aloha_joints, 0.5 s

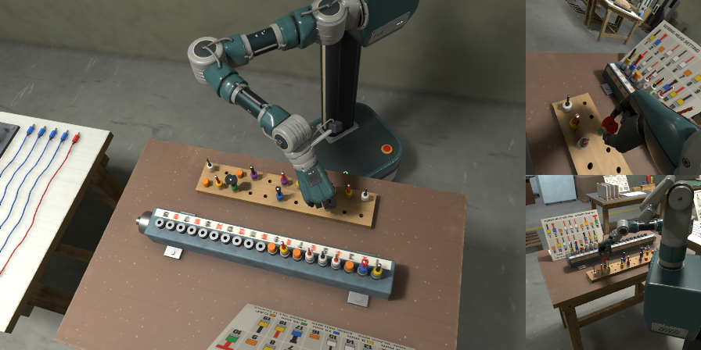R joints 81 103 -83 119 80 -51 33, 428 -412 882, 3 16 -99, 98 -18 0, 16, tips 15 24 124, 16 67 125, 7 43 71, -10 40 63, -21 39 57. Torso joints 576. Base. Camera 808 -673 1874, -47 13 -87, 49 86 -13
[1.413, 1.804, -1.450, 2.069, 1.398, -0.883, 0.576, 0.17, 0.015, 0.024, 0.124, 0.016, 0.067, 0.125, 0.007, 0.043, 0.071, -0.010, 0.040, 0.063, -0.021, 0.039, 0.057, 0.576, 0.000, 0.000, 0.000]

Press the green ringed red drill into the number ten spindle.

[1.497, 1.792, -1.305, 1.947, 1.568, -1.086, 0.418, 0.01, 0.019, 0.053, 0.115, 0.020, 0.039, 0.115, 0.007, 0.044, 0.065, -0.010, 0.041, 0.058, -0.021, 0.040, 0.054, 0.576, 0.000, 0.000, 0.000]
